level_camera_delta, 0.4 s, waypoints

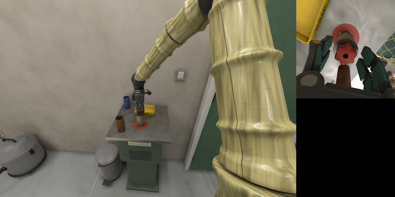R -57 444 611, 0 100 0, 16 0 -99, 64. Base. Head -26 30. Camera 1455, 0 49 87, 100 0 0

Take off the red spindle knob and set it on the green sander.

R499500500500499500457 B500500500
